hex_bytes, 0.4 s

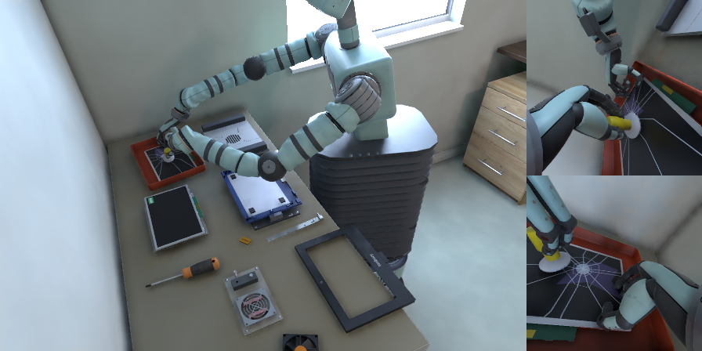R -430 791 1170, 3 94 -34, -100 0 -8, 17, tips 14 18 90, 14 60 91, 5 36 62. L -404 747 1070, -45 88 16, 43 37 -82, 12, tips 4 -25 105, 20 -47 102, 9 -53 103. Base. Camera 797, -5 64 77, 100 8 0

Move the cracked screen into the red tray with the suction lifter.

800800800800800800BBB7F07F67FC7FE8137FC8008008007EB7E97C3802817809FF8800800800800800800800800800800800800
